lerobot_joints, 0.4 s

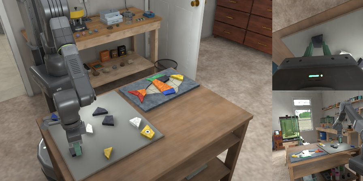R joints 14 60 61 0 60 -84, 659 -212 30, 0 1 -100, -94 34 1, 32. Torso joints 483. Base. Camera 1300 -426 719, -65 52 -56, 64 77 -3
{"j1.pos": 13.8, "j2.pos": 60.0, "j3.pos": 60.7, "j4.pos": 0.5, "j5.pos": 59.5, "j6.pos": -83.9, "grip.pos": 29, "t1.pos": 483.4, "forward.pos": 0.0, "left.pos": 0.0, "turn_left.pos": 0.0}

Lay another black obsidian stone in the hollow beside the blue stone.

{"j1.pos": 13.7, "j2.pos": 58.3, "j3.pos": 60.5, "j4.pos": 0.5, "j5.pos": 61.3, "j6.pos": -83.8, "grip.pos": 1, "t1.pos": 483.4, "forward.pos": 0.0, "left.pos": 0.1, "turn_left.pos": 0.0}
